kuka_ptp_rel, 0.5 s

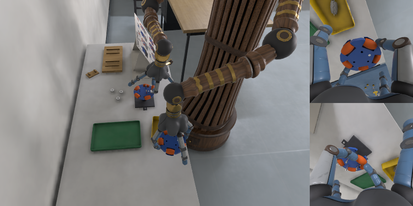R joints 40 38 -94 96 28 -94 10, 603 -81 108, 13 -11 -98, 69 73 1, 31, tips 0 -27 162, 139 0 163, 1 23 162, -139 0 164. L joints 29 65 -96 59 64 -74 13, 820 245 146, 5 11 -99, -92 39 0, 115, tips 0 68 179, 115 0 177, 0 -67 178, -116 0 177. Torso joints 581. Base. Camera 1259 535 991, -49 -45 -75, -69 72 2

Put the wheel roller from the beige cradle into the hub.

R: PTP_REL {A1 0.50, A2 -0.03, A3 -0.26, A4 0.25, A5 -0.05, A6 -0.02, A7 -0.15}
R: GRIP(15.8)
R: SET_middle({middle_x -1.0, middle_y -0.8, middle_z -0.8})
L: GRIP(100.0)
